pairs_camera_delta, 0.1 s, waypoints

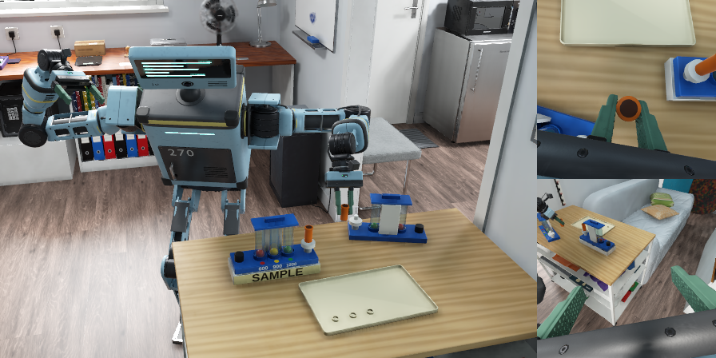R -574 -248 1686, 64 67 -37, -59 12 -80, 110. L 235 99 1663, 2 99 -11, -100 1 -4, 24. Base. Camera 975, 1 -89 -46

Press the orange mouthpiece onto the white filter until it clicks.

R: position x=+0 y=+0 z=+0 rotation rx=+0.2 ry=+0.0 rz=+0.1 | L: position x=+31 y=-26 z=+53 rotation rx=+0.4 ry=-10.0 rz=-5.1 grip=-12 | base forward=+0 left=+0 turn_left=+0.0
